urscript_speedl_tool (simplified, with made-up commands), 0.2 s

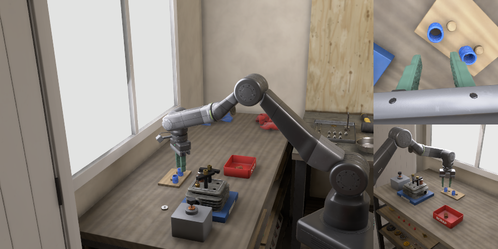R -50 704 1546, 0 100 0, -40 0 92, 40. Base. Camera 785, -1 31 95, 100 4 0

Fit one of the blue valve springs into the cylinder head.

speedl(in_tool([0.099, 0.007, 0.000, 0.00, 0.00, 0.00]), a=5)
rq_move(162)
set_base([0.000, 0.000, 0.00])
